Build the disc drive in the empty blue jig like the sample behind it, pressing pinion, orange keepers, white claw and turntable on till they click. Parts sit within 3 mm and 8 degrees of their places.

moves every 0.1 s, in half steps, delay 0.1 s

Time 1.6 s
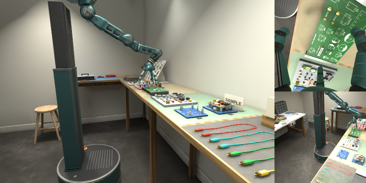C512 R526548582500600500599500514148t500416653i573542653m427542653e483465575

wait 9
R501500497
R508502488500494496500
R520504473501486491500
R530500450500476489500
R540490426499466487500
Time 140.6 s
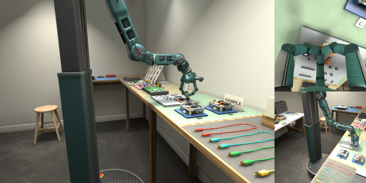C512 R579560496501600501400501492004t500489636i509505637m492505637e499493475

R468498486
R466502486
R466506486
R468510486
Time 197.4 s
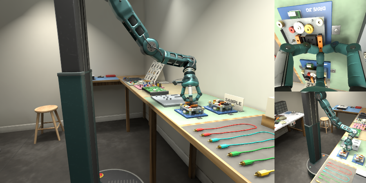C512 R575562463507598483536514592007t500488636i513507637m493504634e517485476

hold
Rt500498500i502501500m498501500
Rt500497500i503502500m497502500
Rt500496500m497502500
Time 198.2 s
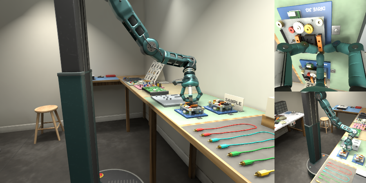C512 R575562463507598483536513593015t500484636i516509637m489506634e517485476

R492484499504516499500t500500501m498501501
R488492498506526499500t500501500m497502501
R490498498506532499500i499499500m497502502
R490500498506534499500
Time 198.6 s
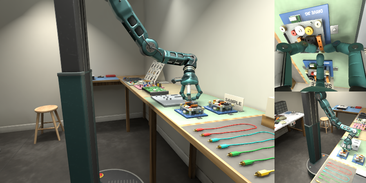C512 R574559463506599485546510588017t500482637i516509637m488507635e517486475

R490500498508534500500
R488500498508532500500
R491500496504522501500
R496498499502510500500
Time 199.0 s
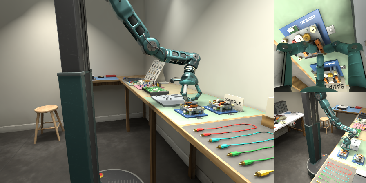C512 R572559463503599489565506576017t500483637i515508637m486508636e518485473

hold
hold
Rt500502500i498499499m501499500
Rt500505500i495497499m504498500
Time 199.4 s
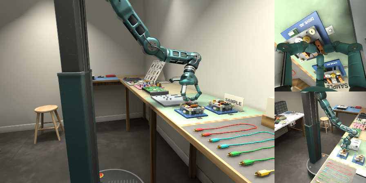C512 R571559463503599490569505573017t500483637i515508637m486508636e519484472

Rt500505500
Rt500505500i496498500m504498500
Rt500505500i496498500m504498500
Rt500504500i496498500m504498500
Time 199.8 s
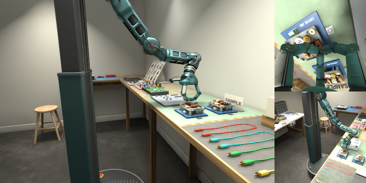C512 R571559463503599490568505573006t500489637i510506636m490506636e519484472

Rt500505500i496498500m504498500
Rt500505500i496498500m504497500
R500502500t500502498i497498498m503498498
R500508500t500503497i496498497m504498497
R498514500t500504497i495497497m505497497
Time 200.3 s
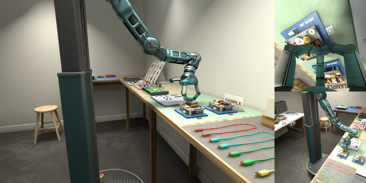C512 R571559463503599490568505573000t500493638i507504638m493504638e519484472

R498518500t500504498
R500518500
R500520500t500505496i493496495m507496495
R500524500t500515489i481489483m519489483
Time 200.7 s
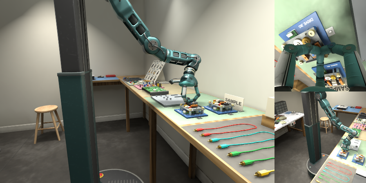C512 R571562463503599490569505573000t500493637i507504637m493504637e520483473

R500530500t500522480i473485469m527484469
R500532502t500524479i472484466m528484466
R500532502
R500532502t500523480i472484468
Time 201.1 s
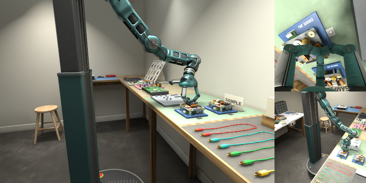C512 R571562462503599490569505573000t500494635i506504635m494504635e521482473

hold
hold
R500516502t500521482i473484470m527485470
R499500504499496504500t500510491i484491484m516491484
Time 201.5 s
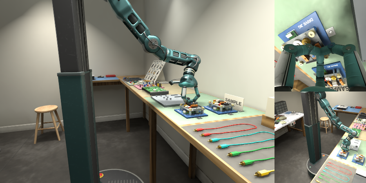C512 R571562462504599490569505573000t500494635i506504635m494504635e521482473

R501492516501480504500t500493499i503502497m497502497
R504486531502460502500t500484502i513507501m487507501
R501484539504448501500i513508502m487508502
R500488541504446501500t500490502
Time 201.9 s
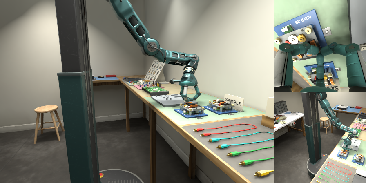C512 R572561467503600492554505584013t500484635i512507634m488507634e517485474

R503494539504446503500
R507500540502444502500
R509502540502444502500
R506502542504444503500
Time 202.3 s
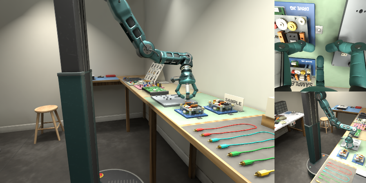C512 R573559475504600495517504598028t500478636i519511636m481511636e512488477

R504500542504446503500
R504500542502446502500
R504502542502444502500
R506504542502444502500
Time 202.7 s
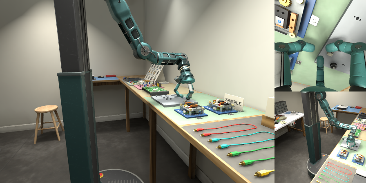C512 R574560484503600498478502598028t500478636i519511636m481511636e508490479

R506506542502446502500
R507510540501446504500
R506512536501452504500
R503514529500462502500
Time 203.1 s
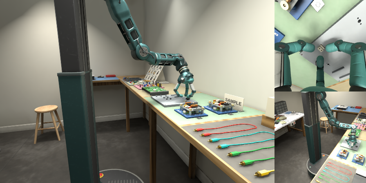C512 R575561492500600500443501582028t500478636i519511636m481511636e505491481

R501510516500478500500
R501506506
hold
hold
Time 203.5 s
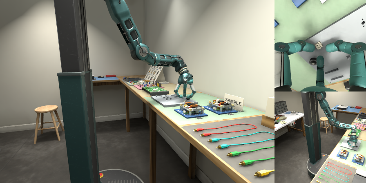C512 R575563495500600499432500573028t500478636i519511636m481511636e505491482

R498514498
R496528497
R498532500502500500500
R500526500
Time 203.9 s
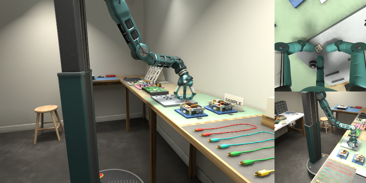C512 R575566495500600500432500574028t500478636i519511636m481511636e505491482

R500514500
hold
R500500500
hold
Rt500503500i498499500m502499500
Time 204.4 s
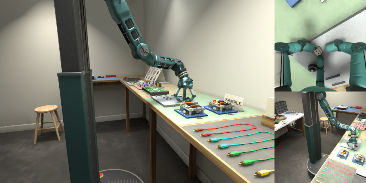C512 R575569495500600500432500574028t500478636i519511636m481511636e506491482

Rt500506500i496498500m504498500
Rm504498500
Rt500504500i496498500m504497500
Rt500499500i496498500m501500500
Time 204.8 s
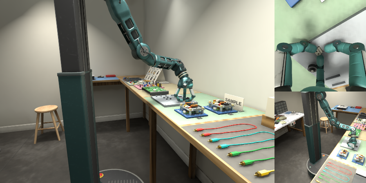C512 R575569495500600500432500574021t500482637i516509636m483510637e506491482

Ri496498500
Ri496498500m500500499
Ri496498500
Ri496498500
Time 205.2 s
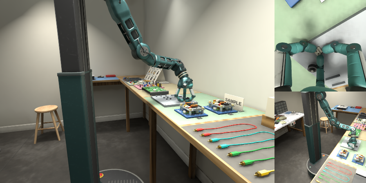C512 R575569495500600500432500574017t500481637i512507636m484509637e506491482

Ri496498500
Ri496498500
Ri496498500
Rt500501500i499500500m501500500
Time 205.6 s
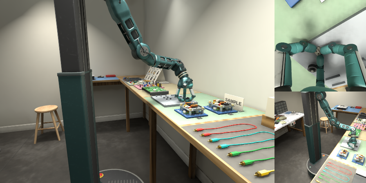C512 R575569495500600500432500574014t500481637i507504637m483510636e506491482

Rt500503499i498499498m504498498
Rt500503500i498499500m502499500
Rt500502499i499499499m502499499
Rt500504498i497498498m504497497
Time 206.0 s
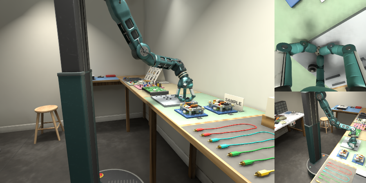C512 R575569495500600500432500574012t500482637i505503636m483510637e506491482

Rt500505496i495497496m507496495
hold
hold
R500484498t500503498i499499499m505497497
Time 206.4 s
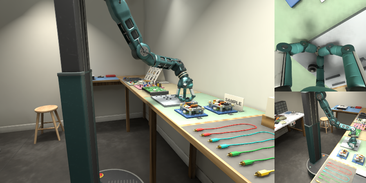C512 R575569495500600500432500574010t500482637i503502634m483510637e506491482

R500468492
R495452471
R490448447500498500500
R486452422500494500500
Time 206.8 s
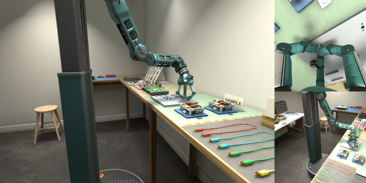C512 R574562491500600500432500574010t500482637i503502634m483510637e503492480

R483464407502494500500t500504497i498499499m506497496
R482478399502494500500t500504498i499500500m505497497
R482488399500494500500
R483496405498494500500i499500499
